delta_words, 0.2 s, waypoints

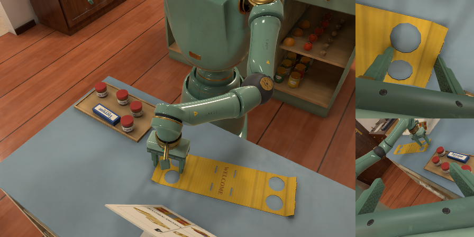R -268 474 1030, 40 34 -85, -89 36 -27, 110. L -60 772 515, -6 100 1, -95 -6 31, 69. Base. Camera 1568, -3 74 67, 100 4 0

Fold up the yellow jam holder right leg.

R left 1 near 2 tipaway 0 L right 2 down 7 near 1 tipaway 2 tipleft 5 close 6
